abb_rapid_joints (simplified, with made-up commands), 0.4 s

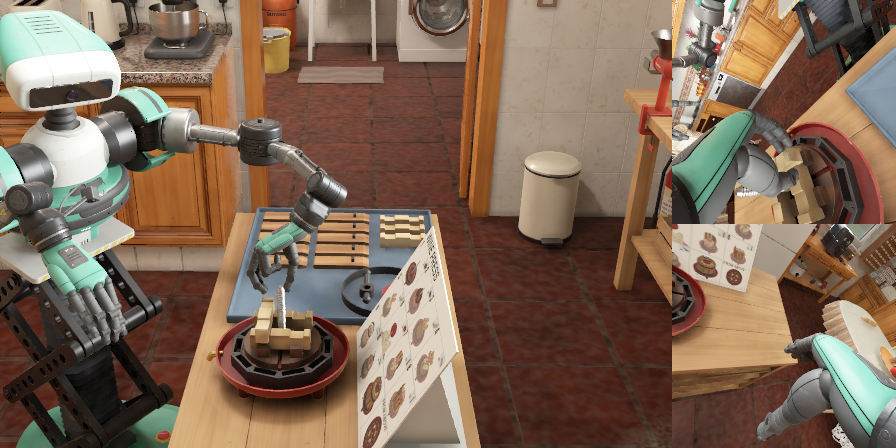R joints 69 66 -34 113 67 -92 35, 515 -304 269, 0 0 -100, 100 0 0, 96, tips 15 -12 123, 21 106 124, 4 106 125, -13 107 122, -28 104 102. L joints 96 26 -84 57 127 -92 -114, 570 80 160, 18 -24 -95, 78 63 -1, 30, tips 14 -24 124, 24 -68 125, 7 -69 126, -10 -42 58, -22 -41 52. Torso joints 224. Base. Camera 1516 -970 1030, -53 71 -46, 80 60 0
T_ROB_R: MoveAbsJ [68.9,65.9,-33.7,113.2,66.6,-91.7,34.7], v10, fine, tool0;
T_ROB_R: g_MoveTo 96.0;
T_ROB_R: Set_thumb [15.0,-12.1,123.1];
T_ROB_R: Set_index [21.1,105.7,124.2];
T_ROB_R: Set_middle [4.0,106.4,125.3];
T_ROB_R: Set_ring [-12.5,106.8,121.6];
T_ROB_R: Set_little [-28.1,104.4,102.2];
T_ROB_L: MoveAbsJ [96.5,26.2,-84.1,57.0,126.7,-91.7,-114.3], v10, fine, tool0;
T_ROB_L: g_MoveTo 29.6;
T_ROB_L: Set_thumb [14.3,-24.3,124.3];
T_ROB_L: Set_index [23.5,-68.4,125.1];
T_ROB_L: Set_middle [6.7,-69.3,125.7];
T_ROB_L: Set_ring [-9.9,-41.5,58.0];
T_ROB_L: Set_little [-22.2,-40.8,52.4];
Set_torso [224.1];
Set_base [0.0,0.0,0.0];

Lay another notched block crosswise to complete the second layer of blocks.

T_ROB_R: MoveAbsJ [68.9,65.9,-33.6,113.1,66.6,-91.7,34.7], v10, fine, tool0;
T_ROB_R: Set_thumb [14.9,-12.0,123.1];
T_ROB_R: Set_index [21.1,105.6,124.2];
T_ROB_R: Set_middle [3.9,106.3,125.3];
T_ROB_R: Set_ring [-12.6,106.7,121.6];
T_ROB_R: Set_little [-28.2,104.3,102.2];
T_ROB_L: MoveAbsJ [95.4,50.4,-84.9,81.2,124.5,-74.2,-91.4], v300, fine, tool0;
T_ROB_L: g_MoveTo 30.1;
T_ROB_L: Set_thumb [15.3,-24.3,124.3];
T_ROB_L: Set_middle [6.6,-69.5,125.7];
T_ROB_L: Set_ring [-9.9,-40.5,63.6];
T_ROB_L: Set_little [-21.5,-39.1,58.4];
Set_base [0.1,-0.1,0.0];
